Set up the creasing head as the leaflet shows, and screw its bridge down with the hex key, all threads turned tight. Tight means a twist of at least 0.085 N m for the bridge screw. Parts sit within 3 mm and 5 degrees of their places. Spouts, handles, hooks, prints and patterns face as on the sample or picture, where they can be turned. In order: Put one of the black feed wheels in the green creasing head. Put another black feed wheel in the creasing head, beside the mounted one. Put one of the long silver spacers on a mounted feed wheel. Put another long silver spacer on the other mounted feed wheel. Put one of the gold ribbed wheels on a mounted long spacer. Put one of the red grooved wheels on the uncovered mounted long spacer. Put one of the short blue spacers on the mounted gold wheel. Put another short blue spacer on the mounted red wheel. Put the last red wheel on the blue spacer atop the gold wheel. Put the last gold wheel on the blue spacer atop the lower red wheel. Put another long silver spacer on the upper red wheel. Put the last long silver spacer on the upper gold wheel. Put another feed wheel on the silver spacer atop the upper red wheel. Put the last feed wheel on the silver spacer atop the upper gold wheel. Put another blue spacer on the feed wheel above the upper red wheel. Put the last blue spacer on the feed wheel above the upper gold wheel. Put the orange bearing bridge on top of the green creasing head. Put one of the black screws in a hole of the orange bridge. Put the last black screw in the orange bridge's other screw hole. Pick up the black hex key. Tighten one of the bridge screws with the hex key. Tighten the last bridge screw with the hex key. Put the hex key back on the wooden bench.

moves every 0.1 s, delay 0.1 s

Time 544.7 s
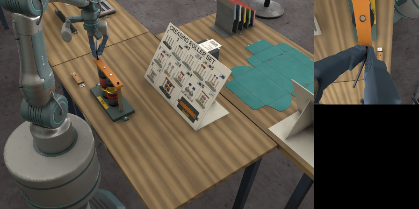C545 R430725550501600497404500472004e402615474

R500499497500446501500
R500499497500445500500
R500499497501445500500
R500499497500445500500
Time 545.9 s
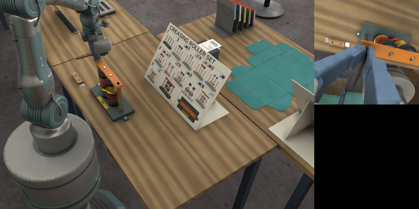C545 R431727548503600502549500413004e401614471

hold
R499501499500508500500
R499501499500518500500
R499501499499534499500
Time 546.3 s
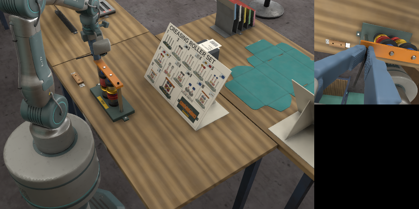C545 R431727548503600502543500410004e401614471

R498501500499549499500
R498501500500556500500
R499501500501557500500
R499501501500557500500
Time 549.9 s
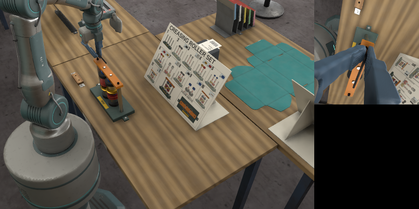C545 R432726549498600502575500566004e402614471

R500499501500445501500
R499499501500445500500
R498499500501445501500
R498499499501445501500
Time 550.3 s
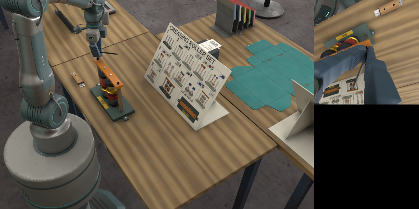C545 R432726550497600500502500600004e402615473

R498499499500445501500
R498498500500445500500
R498498500500446500500
R498499499500446500500
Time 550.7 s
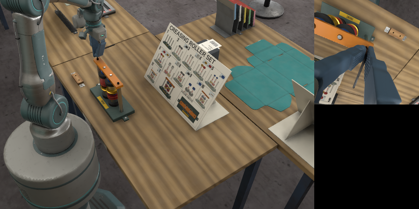C545 R431726550498600498428500569004e403615475

R499499498500445501500
R499499498500445501500
R498499497500445501500
R498499497500445500500
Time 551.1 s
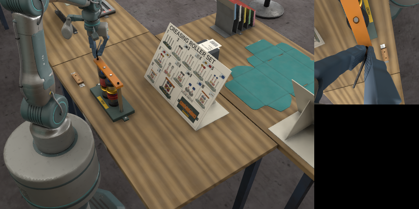C545 R431726550500600496400500494004e402615475

R499498497501445500500
R500498497500445501500
R500499497500445501500
R500500498500445500500
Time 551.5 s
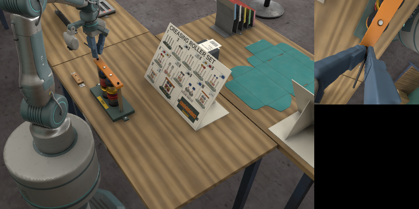C545 R430725549502600498437499422004e401615473

R500499497500445500500
R501499497500445500500
R501500498501447501500
R501501498501459501500
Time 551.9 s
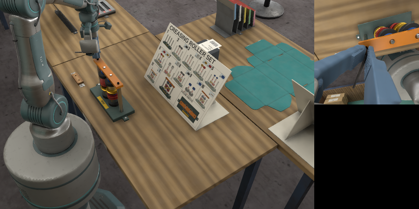C545 R431726548503600500515499401004e401614471

R501502498500472500500
R500503499500485499500
R499504499
R500503499
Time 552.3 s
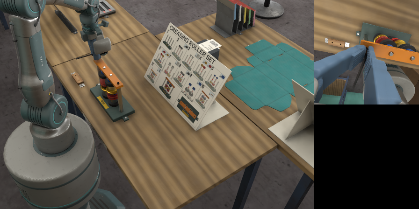C545 R431727548503600501549499413004e401614471

hold
hold
R499501499500508500500
R499501499500519500500
R498501500500535500500
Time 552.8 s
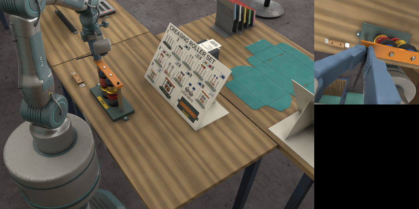C545 R431728548503600501545500411004e401614471

R498501500500550500500
R498501501500557500500
R499501501500556500500
R499501500500542500500
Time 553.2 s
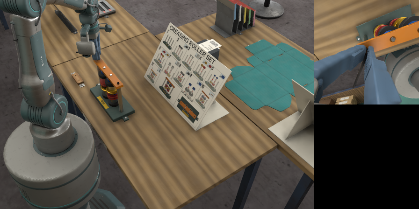C545 R430728549504600499481500402004e401615473

R499500500500525500500
R499500500501512500500
R499498499
R499495499
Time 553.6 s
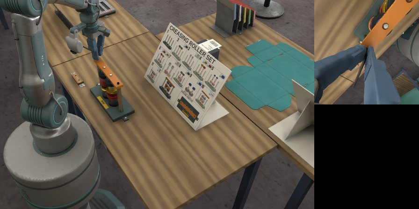C545 R430728549503600498442500419004e402615474

R500492499500499500500
R500493499500490500500
R500497499500479501500
R500499498500465501500
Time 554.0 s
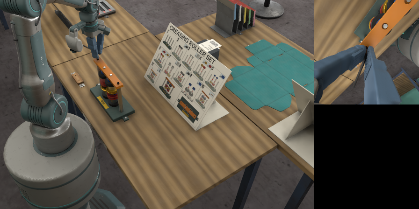C545 R430726549503600498447500415004e401614472

R500499497500454500500
R500499497500450500500
R501500498500451500500
R501501498500460500500
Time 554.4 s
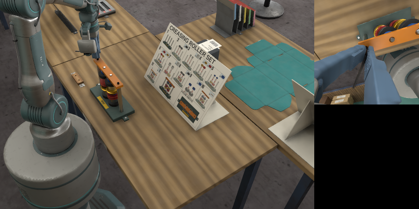C545 R430726548503600500506500400004e401614471

R501502498500472500500
R500503498501486500500
R500504499
R499503499
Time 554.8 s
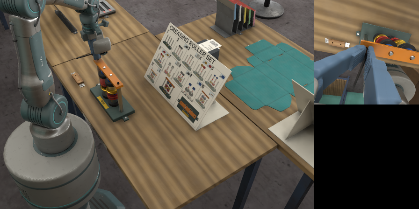C545 R431727548503600501548500412004e401614471

R499501499499500500500
hold
hold
R499501499501508500500
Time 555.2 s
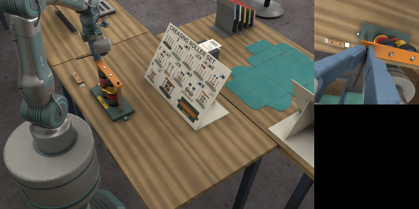C545 R431728548503600501549499413004e401614472

R499501499500518500500
R499501500500535500500
R498501500500550500500
R498501501500557500500
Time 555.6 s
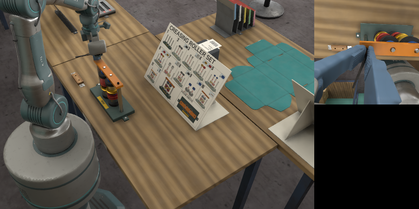C545 R431728548503600500523500403004e401614472

R499501501500558500500
R499501501500558500500
R499501501500558500500
R500501501500559500500
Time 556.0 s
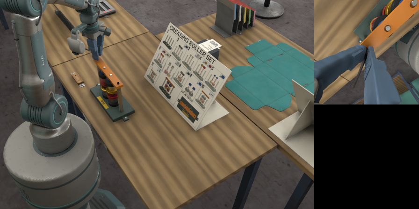C545 R430728549503600498442500419004e402615474

R500501501500559499500
R501501501500558499500
R501501501501558499500
R501501500501559499500
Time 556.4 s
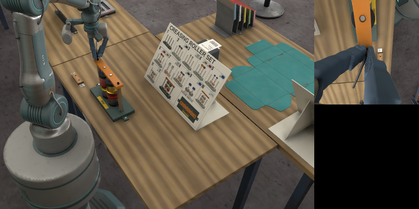C545 R431728550500600496400500492004e403615476

R501501500500559499500
R501501499500558500500
R502501499501558500500
R502501499500559499500
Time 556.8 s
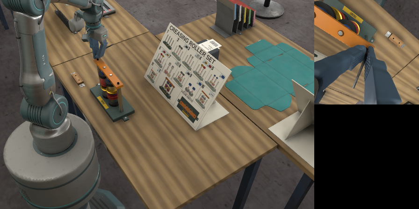C545 R431728550497600497429500571004e403615476

R501501498500559499500
R501501498500558499500
R501501498500556499500
R500501498500547499500
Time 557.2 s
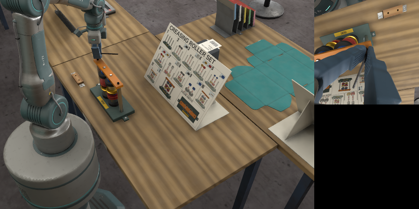C545 R432728550497600501508500600004e403615474

R500501498500536499500
R500501498500526500500
R500501498500520500500
R500501498500518499500
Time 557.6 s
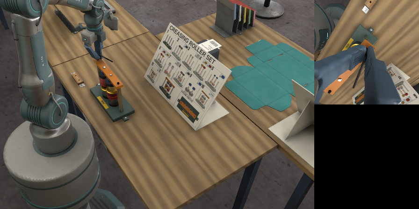C545 R432728549497600502560500580004e402615473

R500501498499518499500
R500501498499518500500
R500501498500518500500
R500501498500518500500
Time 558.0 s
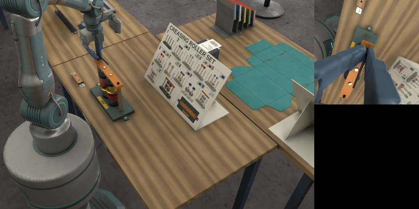C545 R432728549498600502579500561004e402615473

R500501498500518500500
R500501498500518500500
R500501498500517499500
R500501499500513499500
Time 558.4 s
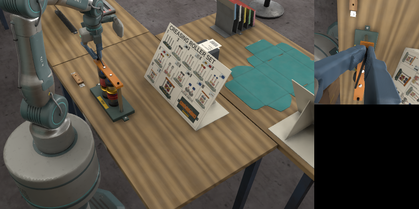C545 R432728549499600503592500539004e402614472

R500499499500500500500
hold
hold
hold
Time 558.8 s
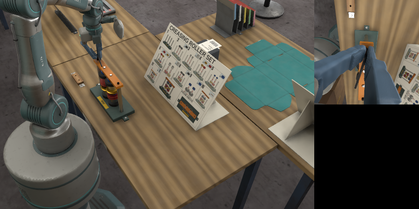C545 R432728549499600503594500534004e402614472

hold
R502478500
R504460503500498499500
R510467506500485498500
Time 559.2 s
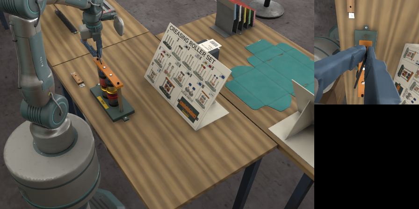C545 R433722549499600503594500534004e401614471

R516489512499472497500
R521506518499465496500
R523514519498463495500
R524517518498462495500
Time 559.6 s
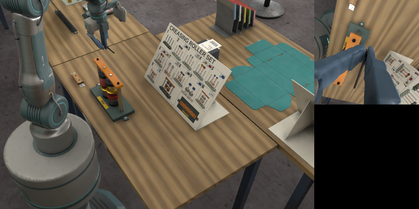C545 R440719555503600502572497569004e403615474

R524517519498462495500
R524517519498462495500
R524517519497462495500
R524517519496462495500
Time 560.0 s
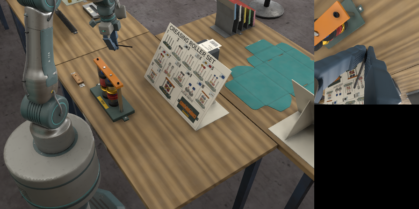C545 R451727564510600501522497597004e409618486

R524517519495462496500
R525517519494463496500
R525517519494463496500
R524517519494462496500
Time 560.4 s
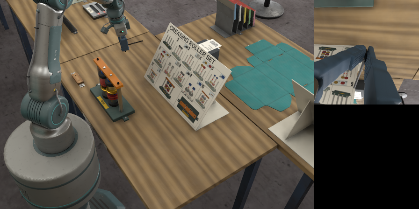C545 R462735573516599499466506594004e415623498

R524517519493462496500
R524517519492463496500
R524517519492463496500
R524517519492463496500
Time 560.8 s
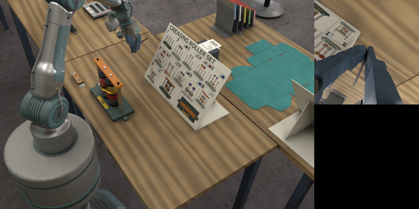C545 R472743582522598498422519560004e421630509

R525517519491463496500
R525517519490463496500
R525516519489463497500
R524516518488464497500
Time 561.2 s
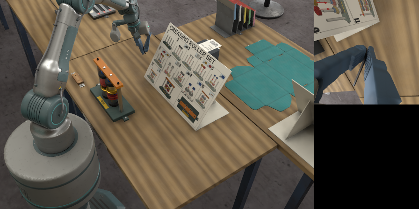C545 R483751591528596497404528506004e427639519

R524517518488464496500
R524517519488464496500
R524516519487464497500
R525517519486464497500
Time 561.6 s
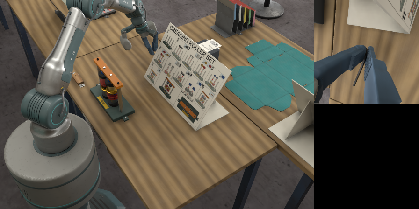C545 R494759600535594496418528450004e432649528

R524518518487466497500
R518522514489473498500
R512525510493481498500
R506521504497490499500
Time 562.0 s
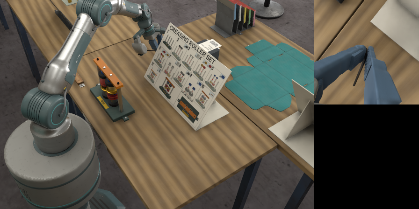C545 R503768607539592495449517415004e437662536

R502513500
hold
R499501498500500500512
hold
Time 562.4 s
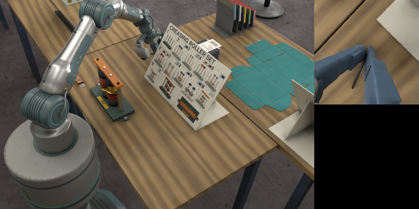C545 R504774608540591496454516413004e439667538

hold
hold
R500498499
hold
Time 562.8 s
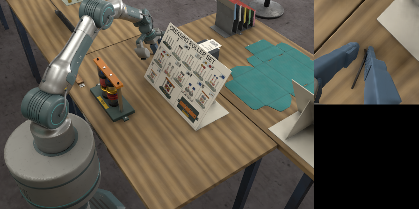C545 R504774608540591496454516412018e439667538

hold
R498498495
R495497491
R494494489
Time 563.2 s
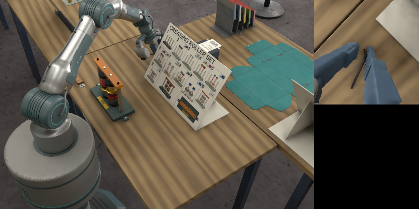C545 R503774607540591496454516412018e439666538

R495489490500500500540
R497473494500500500540
R499456497500500500540
R500446499500500500534
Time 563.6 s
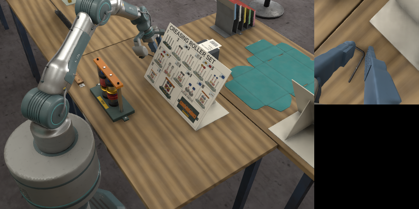C545 R501766604541591496455516412037e437660535

R500446499
R500447499
R500451499
R500468499
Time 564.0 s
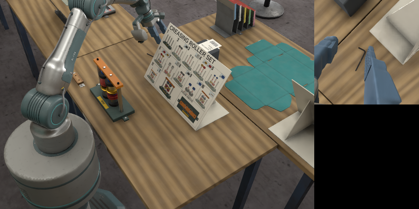C545 R501743604540591496455516412060e434651529

hold
hold
hold
hold
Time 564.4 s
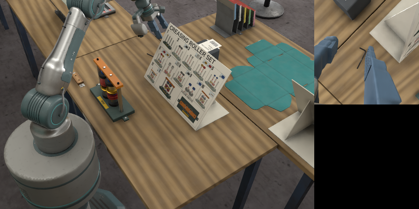C545 R501738604540591496455516412060e433649528

hold
hold
hold
hold
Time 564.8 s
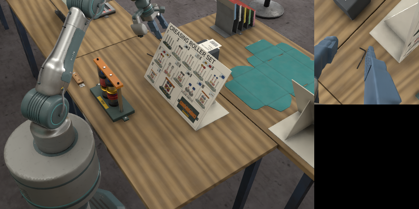C545 R501738604540591496455516412060e433649527

hold
hold
hold
hold
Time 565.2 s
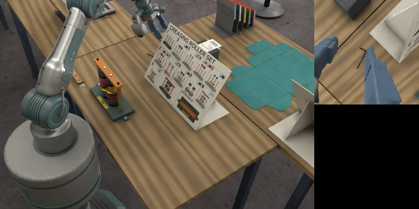C545 R501738604540591496455516412060e433649527

done
